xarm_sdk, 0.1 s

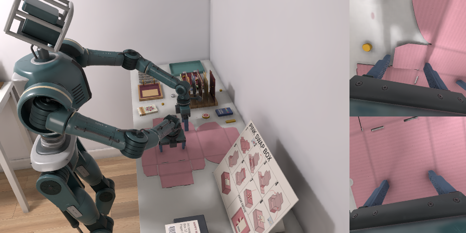R 478 23 17, 0 35 -94, 100 1 0, 95. L 568 196 21, 0 -8 -100, 0 -100 8, 80. Base. Camera 394 -1198 1027, 7 82 -56, 99 -12 -6
right.set_servo_cartesian([478.3, 22.8, 17.3, 179.9, -20.3, 90.8])
right.set_gripper_position(735)
left.set_servo_cartesian([567.6, 195.7, 20.9, 175.3, -0.1, 0.3])
left.set_gripper_position(618)
base.move(0.0, 0.0, 0.0)

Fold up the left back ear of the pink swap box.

right.set_servo_cartesian([477.4, 22.9, 6.2, 179.7, -20.2, 90.9])
right.set_gripper_position(734)
left.set_servo_cartesian([568.4, 187.0, 15.9, 175.2, 0.0, 0.3])
